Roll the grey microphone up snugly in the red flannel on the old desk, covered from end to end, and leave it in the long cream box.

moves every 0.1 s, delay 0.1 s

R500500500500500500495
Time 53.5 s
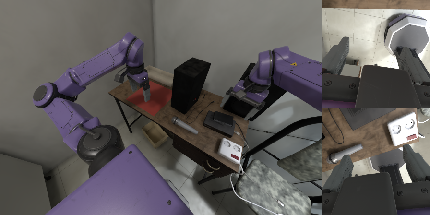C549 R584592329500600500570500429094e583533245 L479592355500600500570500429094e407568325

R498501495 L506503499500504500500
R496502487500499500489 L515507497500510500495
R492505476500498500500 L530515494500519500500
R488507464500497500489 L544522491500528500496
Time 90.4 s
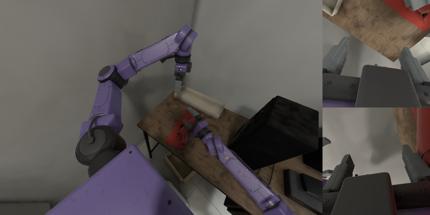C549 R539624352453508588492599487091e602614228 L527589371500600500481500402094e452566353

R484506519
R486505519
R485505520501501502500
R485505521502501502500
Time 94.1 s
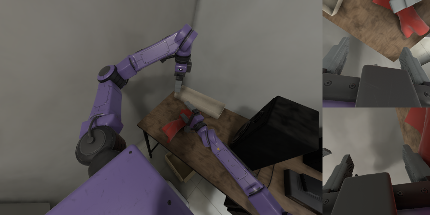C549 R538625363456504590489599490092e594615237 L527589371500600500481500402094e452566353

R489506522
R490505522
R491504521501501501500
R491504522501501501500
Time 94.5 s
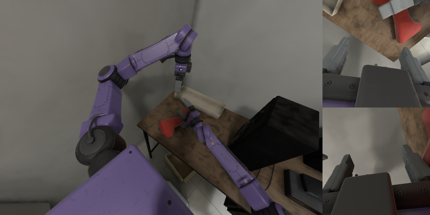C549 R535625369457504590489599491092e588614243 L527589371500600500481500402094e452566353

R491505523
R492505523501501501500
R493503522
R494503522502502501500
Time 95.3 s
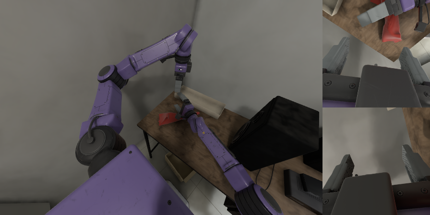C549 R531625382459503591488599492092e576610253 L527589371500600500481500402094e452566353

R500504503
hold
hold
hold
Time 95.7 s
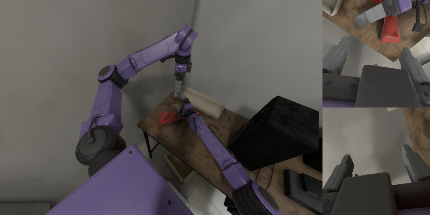C549 R530625383459503591488599492092e576609253 L527589371500600500481500402094e452566353

R502493497
R505482491
R511471478
R516464464 L501501499
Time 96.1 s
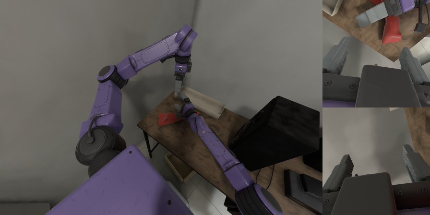C549 R532621380459502591488599492094e580610250 L527589371500600500481499402094e452566353

R520468449 L501508496501497500500
R523475438 L503520493501493500500
R524482432 L504536490500487500500
R524485430 L505549486500482499500
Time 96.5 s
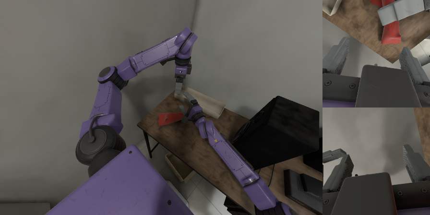C549 R539612363460502591488599493094e595614236 L527594370500600500487500401094e451569353

R524486429 L506557483500479499500
R523486431 L506560481500478499500
R520488439 L506561481500478500500
R516490452 L506560482499478500500
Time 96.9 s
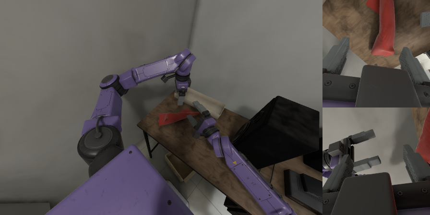C549 R546608341460501591488599493094e607614217 L529613364500600500510500401094e449579353

R510494470 L506552484500481500500
R505497485 L505541488500485500500
L503526492500491499500
hold
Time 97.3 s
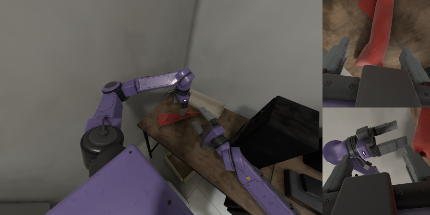C549 R549606333459501591488599493094e610613209 L531627360500600500528500404094e449586352

hold
hold
hold
L500506499
L499512499
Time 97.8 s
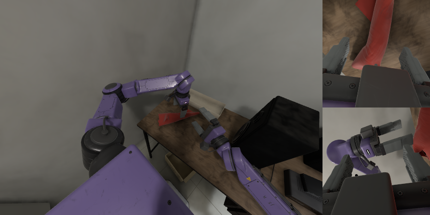C549 R549606333459501591488599493094e610613209 L531628360500600500529500404094e449587351

L499522498
L499529497e497514496
L499535496
L499536496
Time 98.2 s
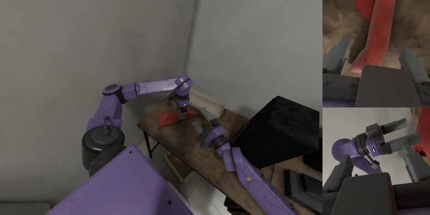C549 R549606333459501591488599493094e610613209 L531635359500600500529500404094e448591350

L498532497
L498525497
L499516498
hold
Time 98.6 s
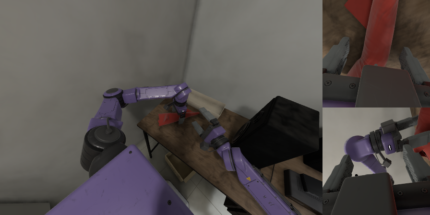C549 R549606333459501591488599493094e610613209 L530645358500600500529500404094e447594349

hold
hold
hold
L500500500500500500460
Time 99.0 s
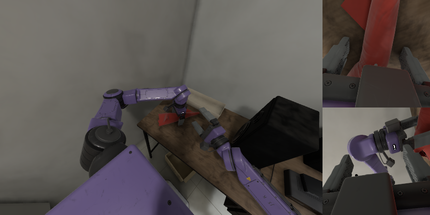C549 R549606333459501591488599493094e610613209 L530646358500600500529500404094e447594349

L500500500500500500460
L500500500500500500460
L500500500500500500460
L500500499500500500490
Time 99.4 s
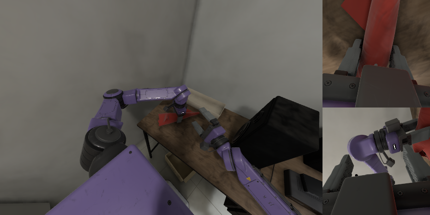C549 R549606333459501591488599493094e610613209 L530646358500600500529500404036e447594349

L500500500500500500490
L500500500500500500490
L500500500500500500490
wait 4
L500490500
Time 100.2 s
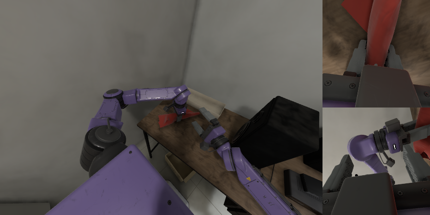C549 R549606333459501591488599493094e610613209 L530646358500600500529500404036e447594349

L500478500
L500461500
L501449501
L505445505500501500500
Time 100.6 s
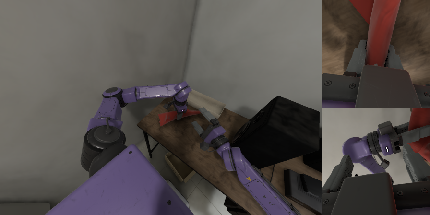C549 R549606333459501591488599493094e610613209 L530637358500600500529500404036e447591350

L511449512500503500500
L520460521502509500500
L527470529503515500500
L535480537504520499500
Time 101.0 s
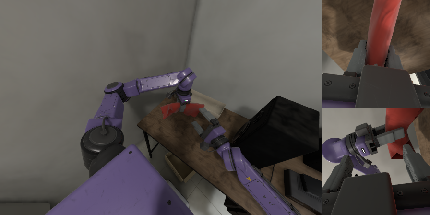C549 R549606333459501591488599493094e610613209 L535624363500600501522501402036e454585353

L540485543505522499500
L543489546505523498500
L544491548505523498500
L544492548505523498500e548493497
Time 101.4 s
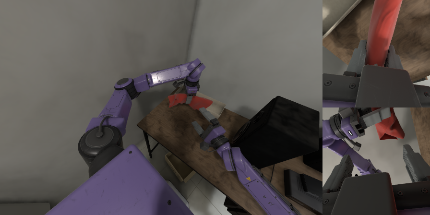C549 R549606333459501591488599493094e610613209 L548620377502600505498505400036e467581354

L544492548506523498500e551492494
L545492547506523498500
L544492546505523498500
L538493540505520498500
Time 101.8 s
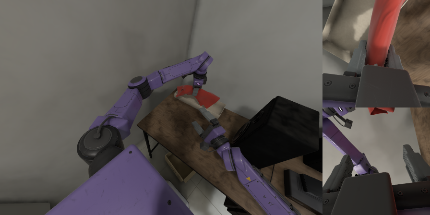C549 R549607333459501591488599493094e610613209 L562618392506599508473509404036e485578351

L530495532504516499500
L519497520503510499500
hold
hold
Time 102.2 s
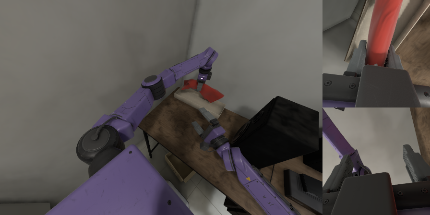C549 R549607333459501591488599493094e610613209 L570616400508599510460513409036e497574347

hold
L500499500
hold
hold
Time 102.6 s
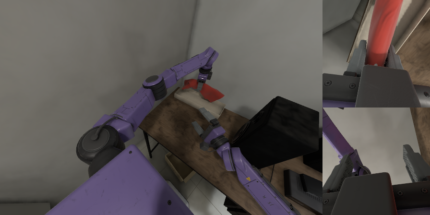C549 R549607333459501591488599493094e610613209 L570616401508599511460513409036e498574346

hold
hold
hold
hold
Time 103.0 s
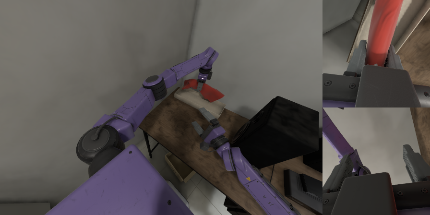C549 R549607333459501591488599493094e610613209 L570616401508599511460513409036e498574346

hold
hold
hold
hold
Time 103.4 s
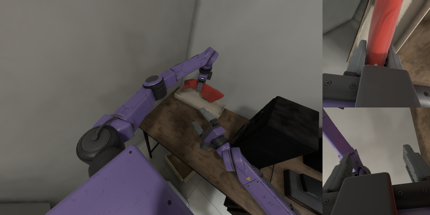C549 R549607333459501591488599493094e610613209 L570617401508599511460513409036e498574346

L501504500
L502509500
L503516500
L504521499
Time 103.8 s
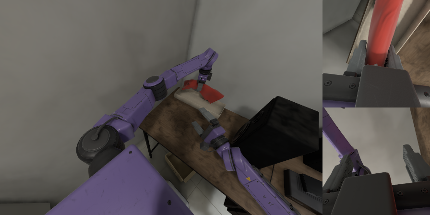C549 R549607333459501591488599493094e610613209 L571619401508599511460513409036e498575346

L503530499
L502538499501501500500
L500539500
L500536499
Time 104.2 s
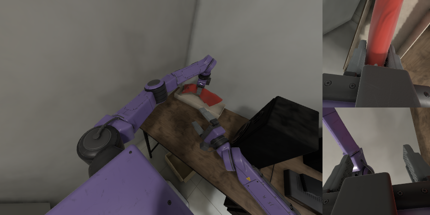C549 R549607333459501591488599493094e610613209 L571630401508599511459514410036e499580346

L498527498500504500500
L497519496500508501500
L496513495501512501500
L495510494501514501500
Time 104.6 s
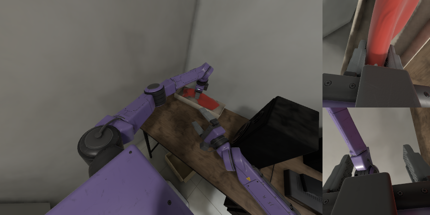C549 R549607333459501591488599493094e610613209 L571638400509599511453513413036e497584346

L495509493502516502500
L494509493502517502500
L496510494501514502500
L496512496501511501500
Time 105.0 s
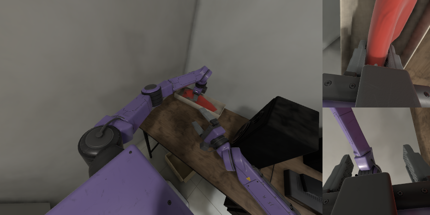C549 R549607333459501591488599493094e610613209 L569641398508599511439514422036e493586347

L498513497
L499513498
L500509499
hold
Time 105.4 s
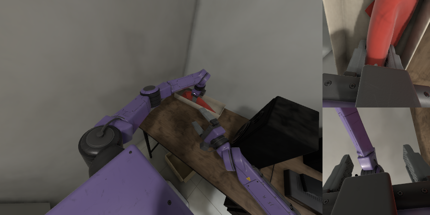C549 R549607333459501591488599493094e610613209 L569645397509599511434514426036e492588347

L500501500
hold
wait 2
L500500500500500500523
hold
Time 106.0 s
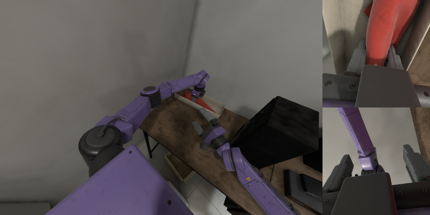C549 R549607333459501591488599493094e610613209 L569646397509599511435514426039e492588347

hold
hold
hold
hold
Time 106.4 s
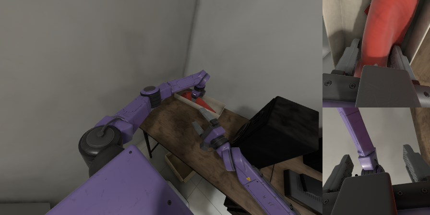C549 R549607333459501591488599493094e610613209 L569646397509599511435514426059e492588347

L499490499
L498478497
L496461495
L493450492
L489443487
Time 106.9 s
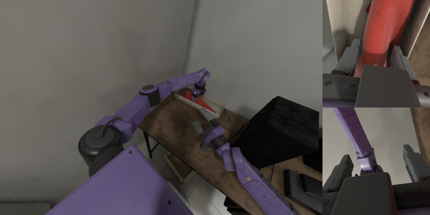C549 R549607333459501591488599493094e610613209 L568638396509599511435514426059e489584349

L486444483
L485452482
L486462483e481488506
L490477488
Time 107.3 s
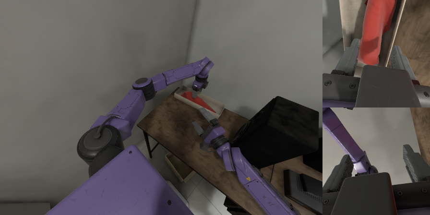C549 R549607333459501591488599493094e610613209 L564621392509599512435515426059e482578352

hold
hold
hold
hold
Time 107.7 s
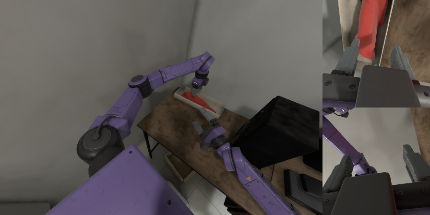C549 R549606333459501591488599493094e610613209 L562617389509599511435514426059e481577353

hold
hold
hold
hold
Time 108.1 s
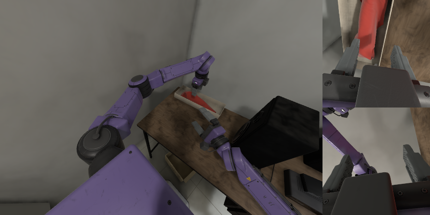C549 R549606333459501591488599493094e610613209 L562617389509599511435514426059e481577353

hold
hold
hold
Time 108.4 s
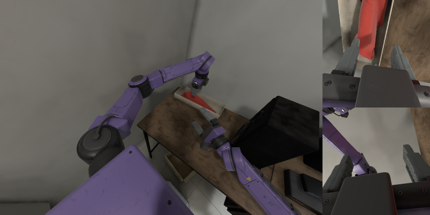C549 R549606333459501591488599493094e610613209 L562617389509599511435514426059e481577353

hold
hold
hold
hold
hold
hold
hold
hold
L500499500
done
